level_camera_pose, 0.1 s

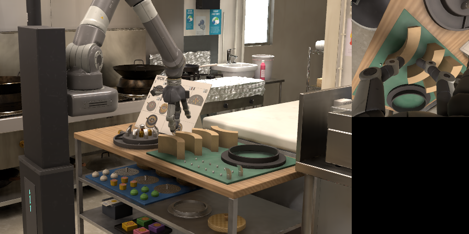R -2 498 2155, 1 100 5, 28 -6 96, 25, tips 0 -26 176, 30 124 157, 0 23 178, -30 123 159. Camera 632, 0 21 98, 100 -1 0
R499625789501600505528494596025t500500500i500500500m500500500r500500500

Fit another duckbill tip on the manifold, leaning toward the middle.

R510625777501600505519494598025r500502498
